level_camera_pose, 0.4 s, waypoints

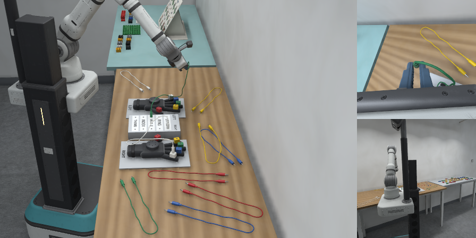R 44 839 1925, 41 67 62, 44 45 -78, 11. Base. Camera 1051, 1 51 86, 100 -1 0
R511710731541567562544545422011 B500500500

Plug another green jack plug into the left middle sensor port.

R505713721527576558584511446000 B501500500
